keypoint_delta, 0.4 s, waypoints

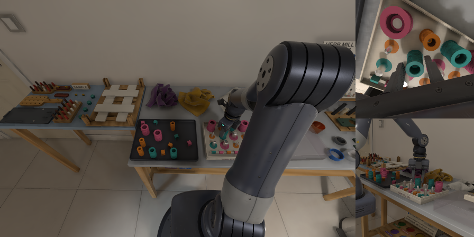R 235 609 418, -1 100 0, 73 1 68, 40. Base. Head 0 50. Camera 1472, 0 77 64, 100 0 0

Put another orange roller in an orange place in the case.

R495475502 B500500500
